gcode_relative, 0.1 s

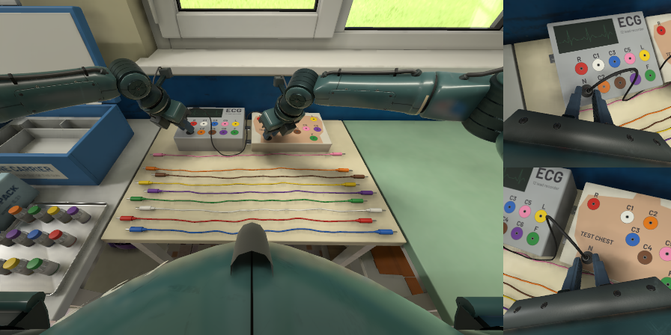R 572 -58 65, 41 23 -88, 49 -87 0, 21. L 577 203 85, 43 -21 -88, -43 -90 0, 21. Base. Head 0 49. Camera 107 0 430, 66 0 -75, 0 -100 0

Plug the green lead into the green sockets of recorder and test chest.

T1 G91 G1 X-6.3 Y-3.8 Z14.4 A-1.0 B0.7 C0.5 S20.6
T2 G91 G1 X-6.9 Y2.9 Z13.1 A1.2 B0.8 C-0.7 S20.6
